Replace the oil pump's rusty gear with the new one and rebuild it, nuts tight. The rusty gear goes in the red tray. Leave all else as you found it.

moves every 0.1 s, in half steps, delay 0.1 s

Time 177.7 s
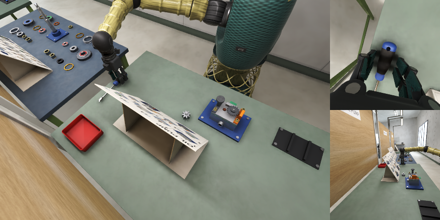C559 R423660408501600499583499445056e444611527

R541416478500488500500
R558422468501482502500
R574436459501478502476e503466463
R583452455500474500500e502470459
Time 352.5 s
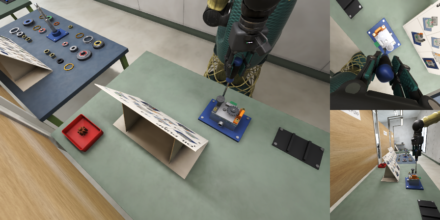C559 R552598349500600499400500501035e575512464

hold
hold
R503502500
R502504499
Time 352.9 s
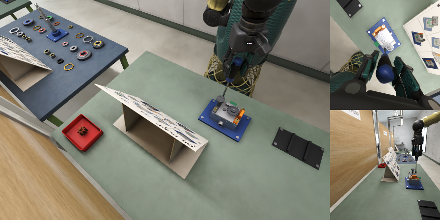C559 R552599349500600499400500500041e575512464

R500504500500466500500
R500502500500422500500e421498510
R498500501500396500500
R498500501500390500500e391506510
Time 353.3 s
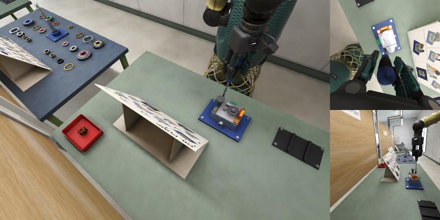C559 R553599349500600499407500463041e568512465

R503500500500390500500
R500500500502388499500
R500500500502388499500e397526498
R500500500500390500500
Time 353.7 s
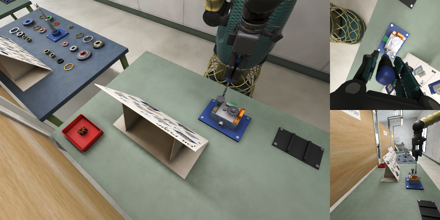C559 R552600349500600500466500406041e545514466

R500498500500390500500e404534493
R502498499502390499500
R499500498502390499500e413540486
R500502500500390500500
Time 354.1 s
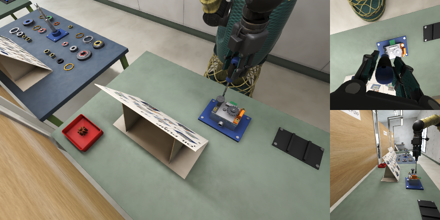C559 R552599349500600500547500412041e525521464

R501500502500390500500e425546485
R503500500500390500500
R500500497502390499500e436550480
R500500500502390499500
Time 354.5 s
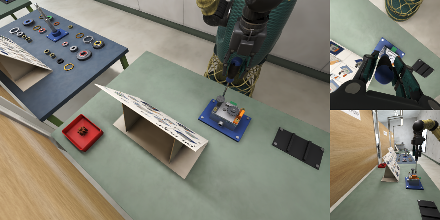C559 R552600349500600499597500475041e509530461

R500500500500388500500e445550478
R501500502500390500500
R503500500500390500500e455548476
R502500499500390500500
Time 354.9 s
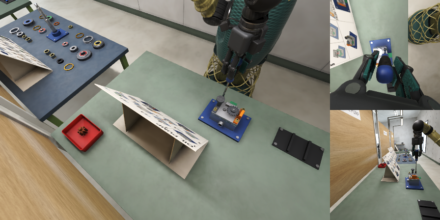C559 R552599349500600499583500555041e497541456

R500502500501388502500e462548475
R500500500501390502500
R502500499500390500500e471548477
R502500499500388500500
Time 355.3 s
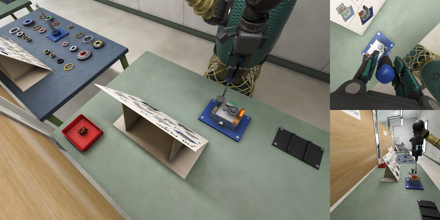C559 R552599349500600500515501599041e489551451

R500500500500388500500e475546476
R501500502501390502500
R501502502501392502500e480542475
R502500499500394500500
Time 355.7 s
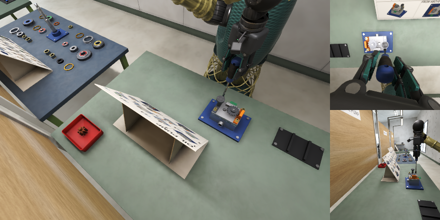C559 R552599349500600499436500577041e484561446

R499500498500394500500e484542477
R500500500501394502500
R502500499501418502500e492532481
R503500500500460500500
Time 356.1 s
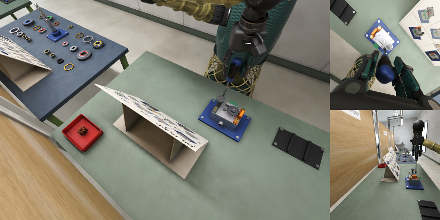C559 R552599349500600500400500510041e480569442

hold
hold
R500498500500502500460
R500500500500500500460
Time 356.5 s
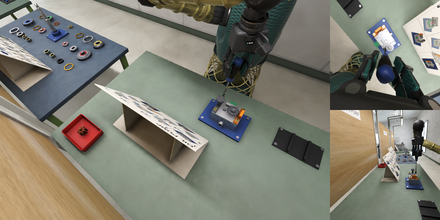C559 R552600349500600499400500500041e480572440

R500500500500500500462
hold
R502500499501508502500
R501500502500544500500
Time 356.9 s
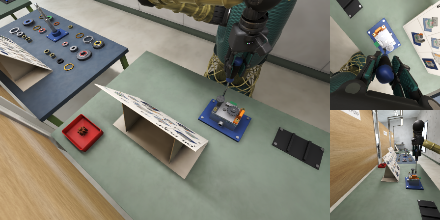C559 R552599349500600499400500501030e479572440

R501500502500584500500e510470517
R501500502500602500500
R502500499502606499500e517462517
R502500499502606499500
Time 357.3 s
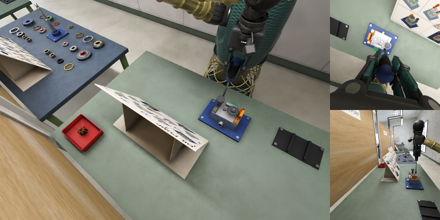C559 R552599349500600499419500559030e481566444

R502500499502608499500e518460519
R503500500500610500500
R503500500500612500500e524458522
R503502500500612500500
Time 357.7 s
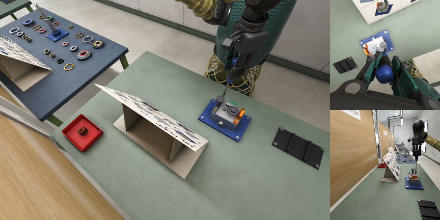C559 R552599349500600499488501599030e486556448

R500502500500610500500e530458521
R500502500502610499500
R500502500502612499500e536454519
R503502500503612500500
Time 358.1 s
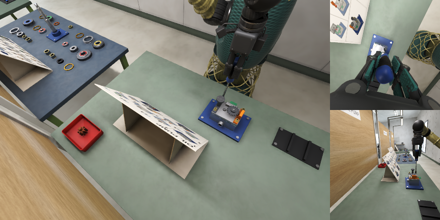C559 R552599349501600499566500575030e492547453

R503502500503610500500e544454517
R503502500502610499500
R502502499502610499500e550456518
R503502500502610499500
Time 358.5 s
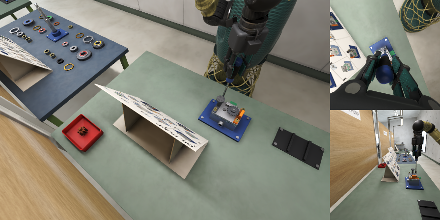C559 R552599349500600499600500501030e501536458

R502502499500610500500e562454517
R502502499500612500500
R502502499500610500500e569458514
R502502499501610502500
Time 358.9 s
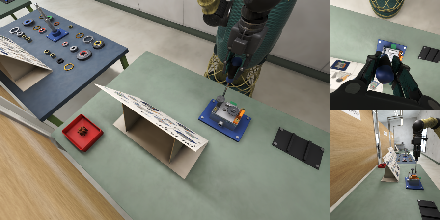C559 R552599349501600499568499426030e514526463

R502502499501610502500e583460512
R500502500501612502500
R500504500501612502500e593466507
R501504502502610503500
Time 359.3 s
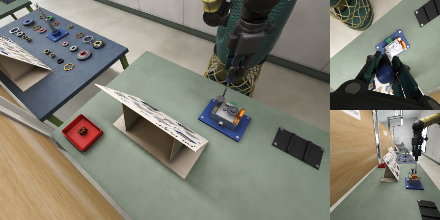C559 R552599349501600499490499400030e531518466

R501504502504610502500e602476498
R503504500503610500500
R501504502503610500500e605488491
R501504502503610500500
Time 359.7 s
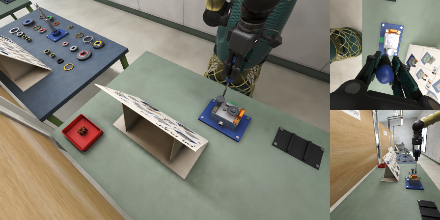C559 R552599349501600499420500440030e553512466

R503504500502608503500e606498483
R503504500502574503500
R503504500502528503500
R500504500503504500500
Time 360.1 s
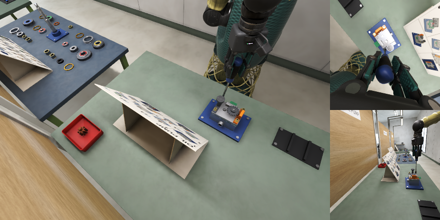C559 R552599349500600499400500500030e572512465

hold
R501504502501498502512
R501504502501498502500
hold
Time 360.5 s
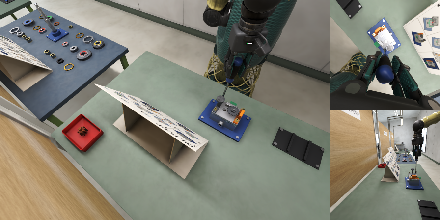C559 R552599349500600499400500501034e573512464

hold
R503498500501496502500
R503498500500462500500
R500500500500418500500
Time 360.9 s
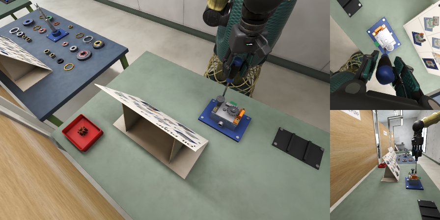C559 R553599349500600500400500496042e573512464

R498500501500394500500e397504511
R500500500500390500500
R502498499500390500500e393516506
R503500500502388499500
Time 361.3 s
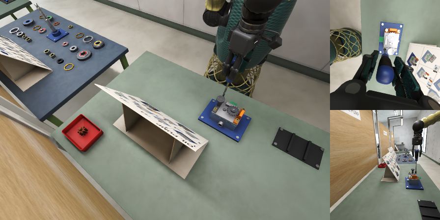C559 R552600349499600499432499427042e554512466

R500500500502390499500e399526497
R500500500500390500500
R500500500500390500500e408534492
R503500500500390500500
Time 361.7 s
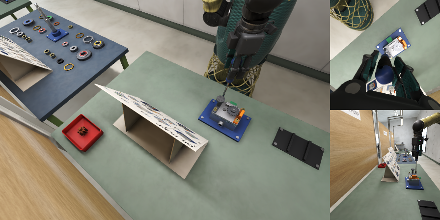C559 R552600349499600499509500400042e533518465

R500500500502388499500e415542485
R500500500502390499500
R500500500500390500500e427548481
R503500500500390500500
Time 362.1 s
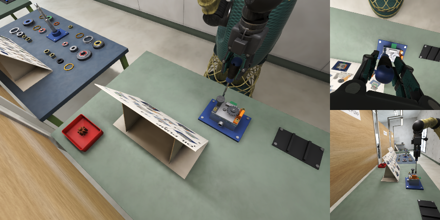C559 R552599349500600500580500440042e515526462

R502500499500390500500e438550478
R502500499500390500500
R500500500502390499500e449548477
R500500500501388502500e452550475
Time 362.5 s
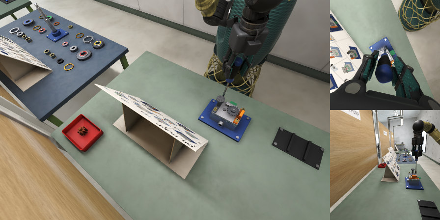C559 R552599349500600499598500519042e501537458

R500500500500388500500
R500500500500390500500e461548476
R500498500500390500500
R502500499501390502500e470546475
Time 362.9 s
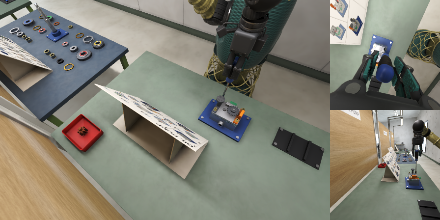C559 R552599349500600499552501586042e492547453

R503502500501390502500
R500502500500388500500e474546477
R500500500500388500500
R500500500500390500500e478546476
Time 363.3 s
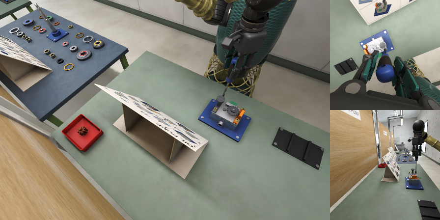C559 R552599349500600499471501596042e486557448

R503500500501392502500
R502500499501394502500e482542476
R502500499500394500500
R500502500500394500500e486540478
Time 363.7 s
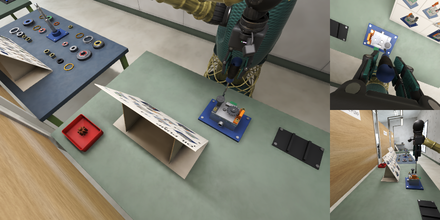C559 R552599349500600499410500544042e481566443

R501500502501422502500
R500500500500466500500
R501500502500492500500
hold
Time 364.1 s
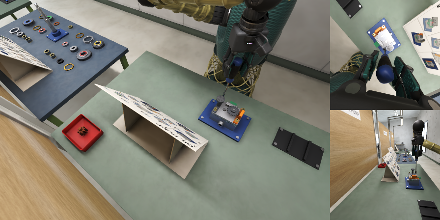C559 R552600349500600499400500500042e479572440

hold
R502498499500500500460
R502498499500500500460
R500500500500502500460
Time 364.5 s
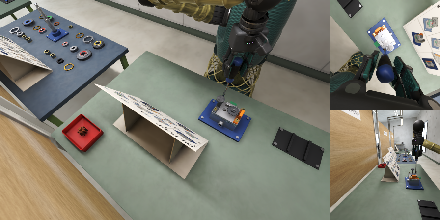C559 R552599349500600499400500500034e479572440

hold
R500500500500510500500
R502500499500548500500e506486505
R502500499500586500500
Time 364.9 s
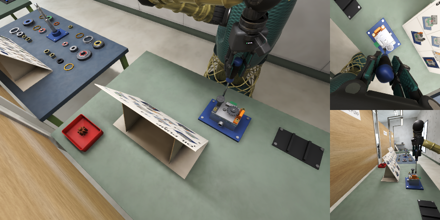C559 R552599349500600499400500508030e480571441

R503500500500602500500e513464518
R503500500500604500500
R502500499502608499500e517460520
R502500499500610500500
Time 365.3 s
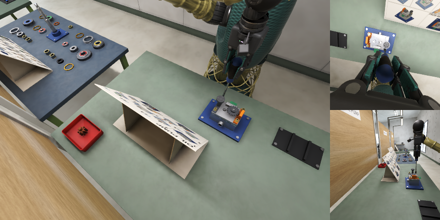C559 R552599349500600500434500575030e482564444

R502500499500610500500e521460522
R501502502500610500500
R500502500500612500500e525458524
R500502500500612500500
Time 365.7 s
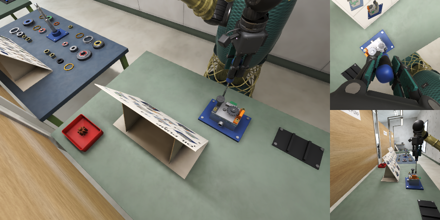C559 R552599349500600499511501599030e487555449

R502502499500610500500e532456521
R503502500501610502500
R503502500503612500500e540454518
R503502500502612499500
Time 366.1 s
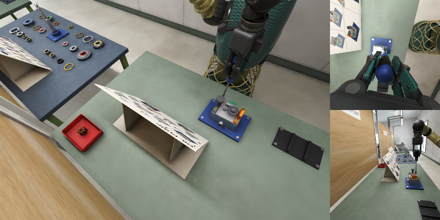C559 R552599349500600499581501558030e494545454

R502502499502610499500e546454519
R503502500502610499500
R502502499502610499500e553456519
R503502500500610500500
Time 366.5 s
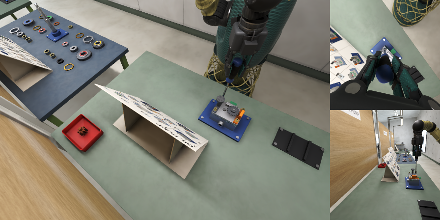C559 R552599349500600500598500478030e504534459

R502502499500612500500e564456518
R502502499500612500500
R502502499501610502500e575458512
R502502499501610502500
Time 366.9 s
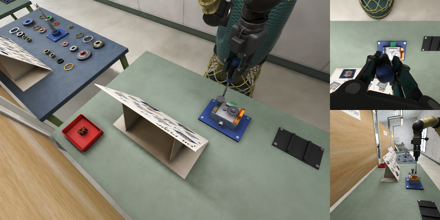C559 R552599349501600500549499413030e518525463

R500504500501610502500e589462510
R501504502501610502500
R501504502502612503500e598468503
R501504502504612502500
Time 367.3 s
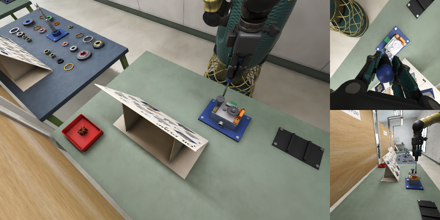C559 R552599349501600498468499405030e536517466

R500504500503610500500e604480494
R503504500503610500500e605488491
R503504500504610502500
R503504500502606503500e605498485
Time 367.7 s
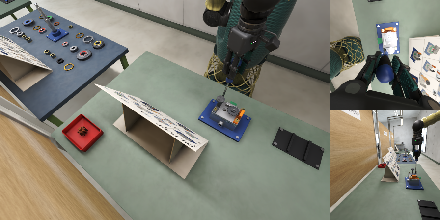C559 R552599349501600499408501460030e557512466

R503504500502568503500
R501504502501524502500
hold
hold
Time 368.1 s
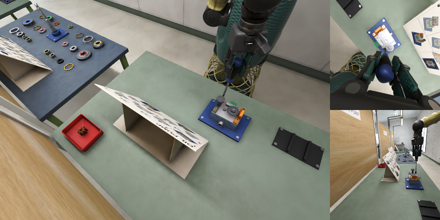C559 R552599349501600499400501501030e571512465

R503504500502498503512
hold
hold
hold
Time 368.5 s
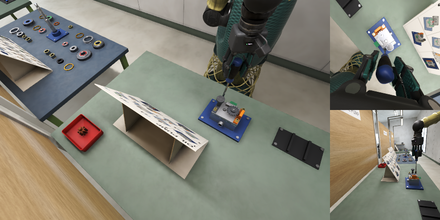C559 R552600349500600499400500501042e571512465

R502498499500494500500
R502500499500460500500
R500500500500420500500
R498500501502400499500e403504509
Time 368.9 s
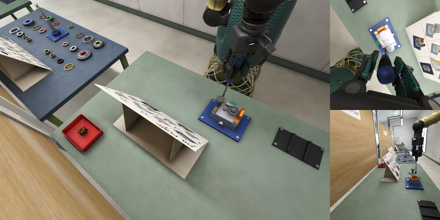C559 R553599349500600499402499480042e569512465

R500500500502396499500
R500500500500396500500e400514505
R501498502500398500500
R501498502500396500500e403524499
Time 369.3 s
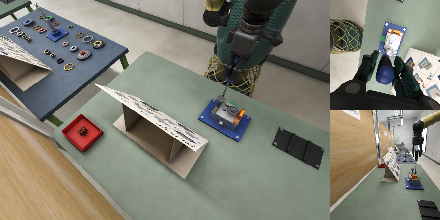C559 R552600349499600500445499417042e548513466

R502500499499396498500
R499500498502396499500
R500500500502398499500e417536488
R503500500500398500500
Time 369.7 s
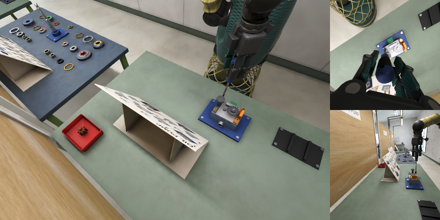C559 R552599349500600500520500402042e529519465

R500500500500396500500e425542485
R500498500500396500500
R502500499500396500500e434546481
R500500500500396500500
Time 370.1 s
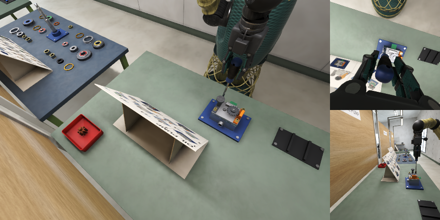C559 R552599349500600499584500445042e512528462

R500500500502402499500e446544480
R500500500502436499500
R502502499500476500500
hold
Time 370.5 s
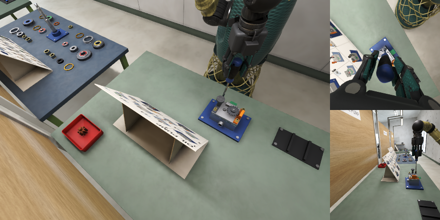C559 R552599349500600500600500500042e502536458

hold
R500500500500502500460
R500500500500502500460
R501500502500500500461
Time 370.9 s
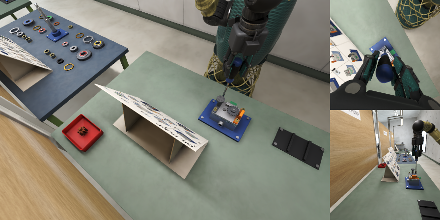C559 R552600349500600499600500500031e502536458

hold
R500500500500504500500
R502500499500540500500
R502500499500580500500e541468512
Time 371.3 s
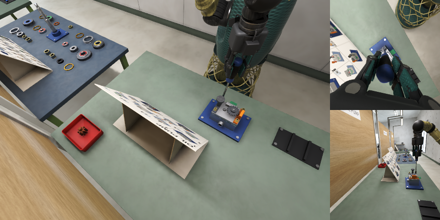C559 R552599349500600499600500495030e502536458

R503500500500598500500
R503500500500602500500e557458518
R502500499500604500500
R502500499500604500500e568460512
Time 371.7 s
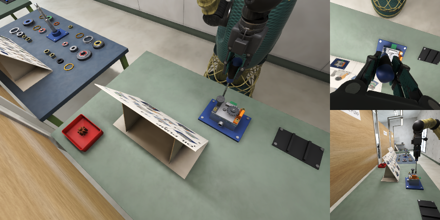C559 R552599349500600499571499429030e512528462

R500502500500604500500
R500502500500604500500e580464511
R502502499501606502500
R502502499501608502500e591468503
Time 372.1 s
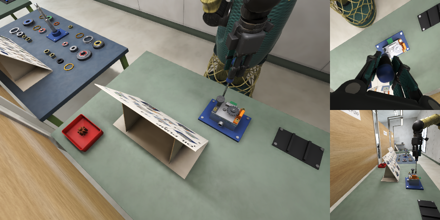C559 R552599349501600499502499400030e527520465

R503502500501608502500
R500502500501608502500e596476500
R500502500501608502500
R500502500500610500500e603486495
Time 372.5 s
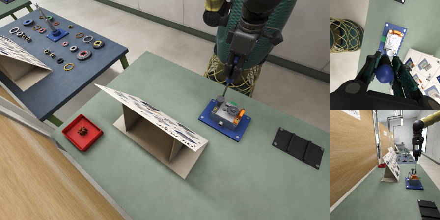C559 R552599349500600500432500427031e546514466

R503502500500608500500
R500502500501606502500e602496488
R502502499501574502500
R502502499501534502500
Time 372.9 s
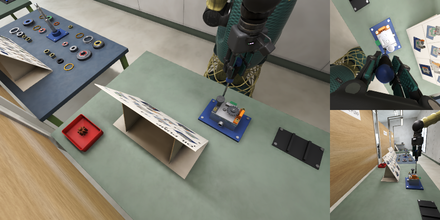C559 R552599349501600499401501490030e566512465

hold
hold
hold
R500502500501494502500
R500502500501482502500
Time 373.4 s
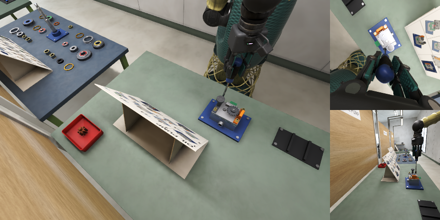C559 R552599349501600499400501494030e569512465

R500502500501482502500
R500500500
R500486500
R502464499501494502500e496498508
